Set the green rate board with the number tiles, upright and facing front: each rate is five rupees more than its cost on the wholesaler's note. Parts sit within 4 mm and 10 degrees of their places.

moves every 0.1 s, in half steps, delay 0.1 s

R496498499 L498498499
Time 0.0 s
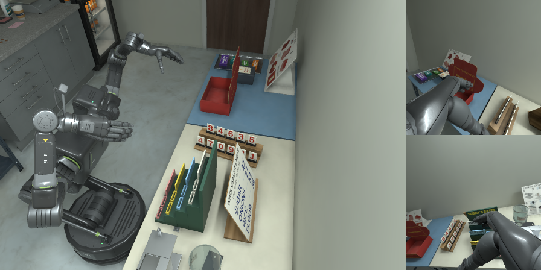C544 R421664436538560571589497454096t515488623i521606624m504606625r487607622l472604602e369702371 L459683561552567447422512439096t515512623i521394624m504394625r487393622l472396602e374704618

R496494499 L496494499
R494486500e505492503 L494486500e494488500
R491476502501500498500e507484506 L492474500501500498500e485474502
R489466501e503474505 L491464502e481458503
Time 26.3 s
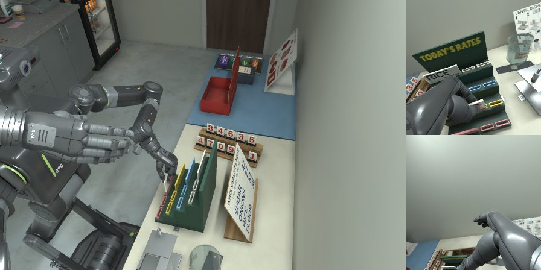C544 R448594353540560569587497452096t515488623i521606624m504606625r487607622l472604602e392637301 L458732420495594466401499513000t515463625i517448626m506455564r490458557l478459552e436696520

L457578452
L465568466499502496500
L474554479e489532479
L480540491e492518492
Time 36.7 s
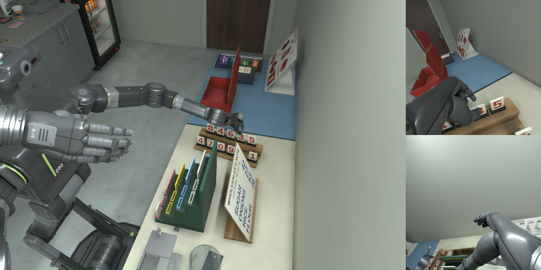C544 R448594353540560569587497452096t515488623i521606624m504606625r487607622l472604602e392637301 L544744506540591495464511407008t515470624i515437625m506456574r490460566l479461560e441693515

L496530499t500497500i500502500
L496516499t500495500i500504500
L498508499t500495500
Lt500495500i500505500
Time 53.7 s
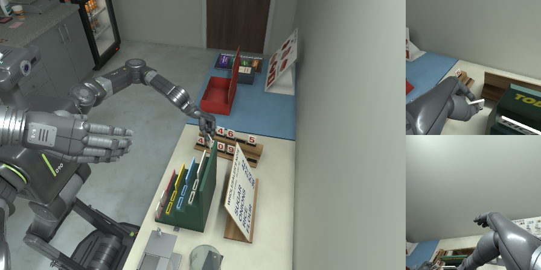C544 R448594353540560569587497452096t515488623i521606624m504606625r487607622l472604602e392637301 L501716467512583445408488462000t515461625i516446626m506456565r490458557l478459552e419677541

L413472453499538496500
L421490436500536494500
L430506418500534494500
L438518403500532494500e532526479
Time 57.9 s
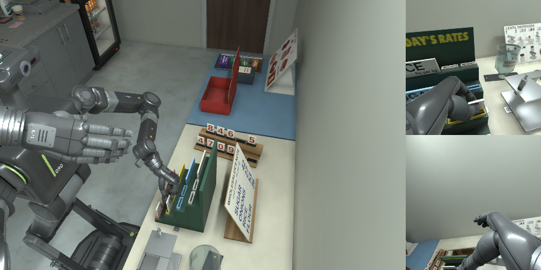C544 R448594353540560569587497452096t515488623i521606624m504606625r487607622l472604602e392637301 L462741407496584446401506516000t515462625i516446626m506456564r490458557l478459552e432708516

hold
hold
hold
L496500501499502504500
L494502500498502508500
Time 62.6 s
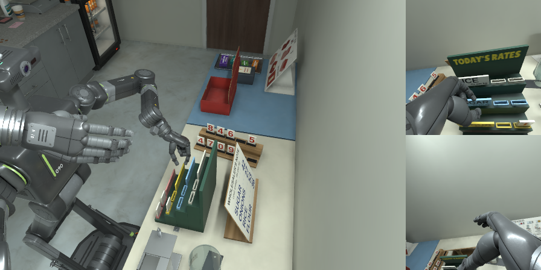C544 R448594353540560569587497452096t515488623i521606624m504606625r487607622l472604602e392637301 L475721440504591459401499488009t515470624i515437625m506457574r490460566l478461559e428686533

L527506573512462495500
L524510568512462495500
L522512568509462496500
L520514565507462496500
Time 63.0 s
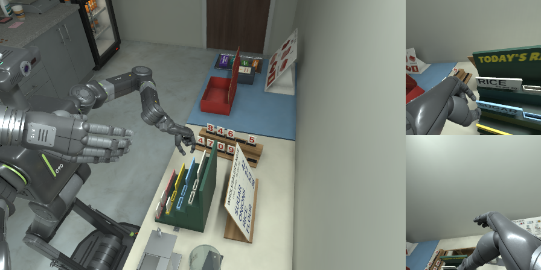C544 R448594353540560569587497452096t515488623i521606624m504606625r487607622l472604602e392637301 L481722455515594469407503464008t515470624i515437625m506457574r490460566l478461559e425684536

L518514565506460493500
L514516564504460493500
L514516564502460494500e492494506
L514518566502460494500
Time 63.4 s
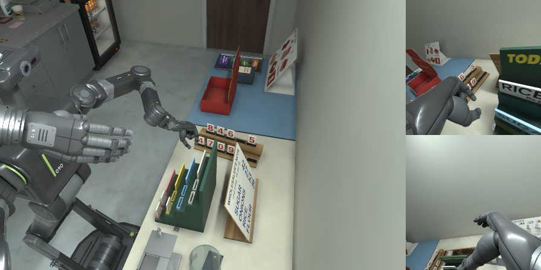C544 R448594353540560569587497452096t515488623i521606624m504606625r487607622l472604602e392637301 L485725468526594478419508441008t515470624i515437625m506457574r490460566l478461559e423684537

L514516566502462494500
L513520569500462494500
L513520576499460496500
L515524585497460495500
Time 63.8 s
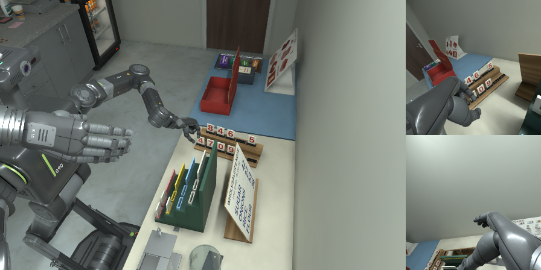C544 R448594353540560569587497452096t515488623i521606624m504606625r487607622l472604602e392637301 L488729481534593486437511423008t515470624i515437625m506457574r490460566l478461559e420683539

L514526590497464495500
L512532596499470496500
L509532591499478498500
L505530576
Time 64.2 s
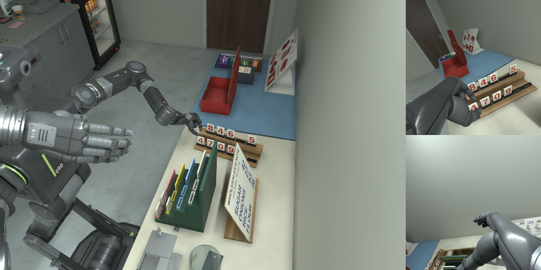C544 R448594353540560569587497452096t515488623i521606624m504606625r487607622l472604602e392637301 L491735501539592494460511409008t515470624i515437625m506457574r490460566l478461559e415680543

L502526554500496500500
L499522535
L497514518
hold
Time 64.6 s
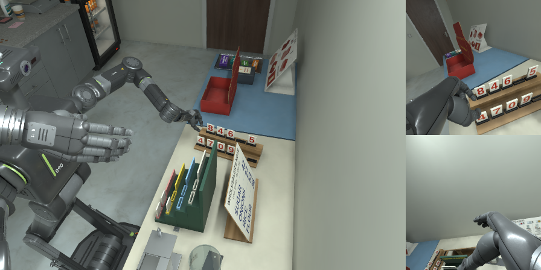C544 R448594354540560569587497452096t515488623i521606624m504606625r487607622l472604602e392637301 L492740511540592495463511408008t515470624i515437625m506457574r490460566l478461559e412678545

hold
hold
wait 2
L501498496
hold
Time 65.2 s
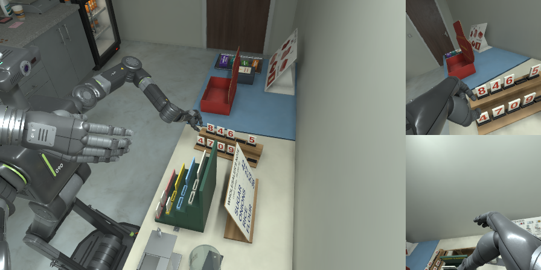C544 R448594354540560569587497452096t515488623i521606624m504606625r487607622l472604602e392637301 L492741512540592495463511408008t515470624i515437625m506457574r490460566l478461559e411677545

L499496496
L499496498
hold
hold
L499512498
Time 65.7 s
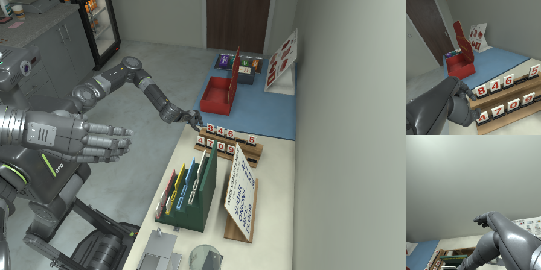C544 R448594354540560569587497452096t515488623i521606624m504606625r487607622l472604602e392637301 L492741512540592495463511408008t515470624i515437625m506457574r490460566l478461559e411678545

L500530500501498498500
L500552500
L500562500
L498564499
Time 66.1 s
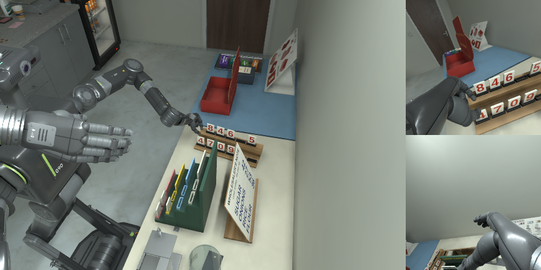C544 R448594354540560569587497452096t515488623i521606624m504606625r487607622l472604602e392637301 L492748512540591495464511407008t515470624i515437625m506457574r490460566l478461559e412680544

L499554498
L496542499
L496532499t500498500i500503500e508510494
L498520499t500496500i501505500
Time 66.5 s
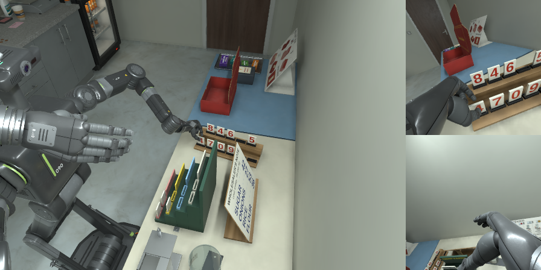C544 R448594354540560569587497452096t515488623i521606624m504606625r487607622l472604602e392637301 L492759512540591495464511408008t515470624i515437625m506457574r490460566l478461559e414686542

L501508498t500496500i501505500
Lt500496500i501505500
Lt500496500i500505500
Lt500496500i500505500
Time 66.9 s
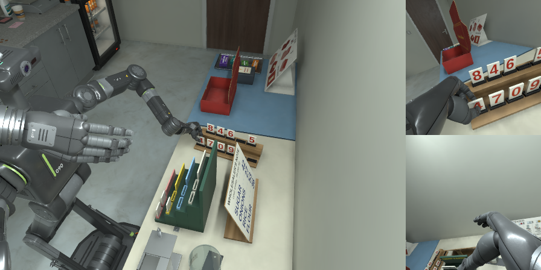C544 R448594354540560569587497452096t515488623i521606624m504606625r487607622l472604602e392637301 L492761512541591495464511407001t515465624i516443626m506457574r490460566l478461559e415686542

Lt500496500i501505500
Lt500496500i501505499
Lt500497499
Lt500493497i501508497m500500497r500500498l501500498
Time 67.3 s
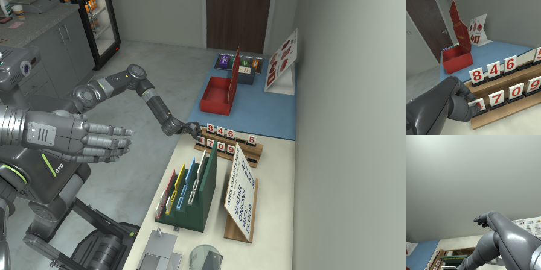C544 R448594354540560569587497452096t515488623i521606624m504606625r487607622l472604602e392637301 L492761512541591495464511407000t515463625i517446626m506457574r490460566l478461559e415686542

L498490499i501507497r500500497
L498478499t501492497i501508497m500500497l501500497
L496464493t501492498m500500497r500500497
L490460483m500500497r500500497l500500498
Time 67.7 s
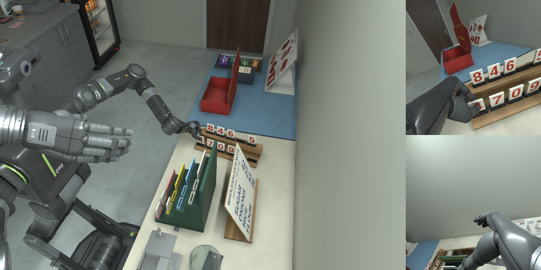C544 R448594354540560569587497452096t515488623i521606624m504606625r487607622l472604602e392637301 L492757512540591495464511407000t515462624i516447625m506456570r490460563l479460556e414685542

L482454464500502500500m500500497r500500497l500500498
L477446446499506502500
L473440429497514505500m500500497r500499498l500499498
L470436416496522509500
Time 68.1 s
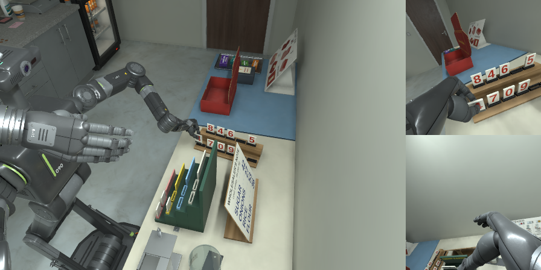C544 R448594354540560569587497452096t515488623i521606624m504606625r487607622l472604602e392637301 L488748502539592493460510409000t515462624i516447626m506456567r491460560l479460554e414683542

L471436414495530511500
L473440414493536511500m500499499r499499499l500499499
L477448422491538510500
L478454426491538510500
